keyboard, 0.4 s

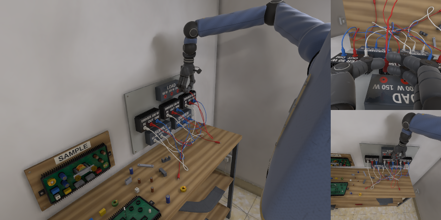R 110 392 1167, -8 99 7, -64 0 -77, 3, tips 0 -14 159, 15 10 160, -15 14 161. Base. Camera 750, -2 40 92, 100 6 0

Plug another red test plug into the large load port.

> a12 f6 w13 e1 x3 thumb 0 2 -1 index 0 -2 -1 middle 0 -1 -1
